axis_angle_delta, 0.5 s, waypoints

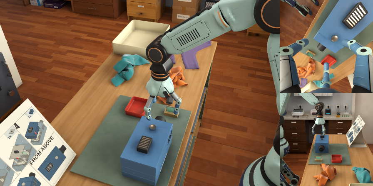R 407 -27 1011, 0 0 -100, 97 25 0, 96, tips 0 -60 147, 47 27 147, -47 27 147. Base. Camera 136 634 1679, 36 -68 -64, -89 -45 -2

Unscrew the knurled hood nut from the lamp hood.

position: 0.3 1.2 0.5; rotation: 0.00 0.00 -1.00 55.8; gripper: 5.9; thumb: 0.0 1.6 0.0; index: -2.0 -1.1 0.0; middle: 2.0 -1.1 0.0
base: 0.0 0.0 0.0
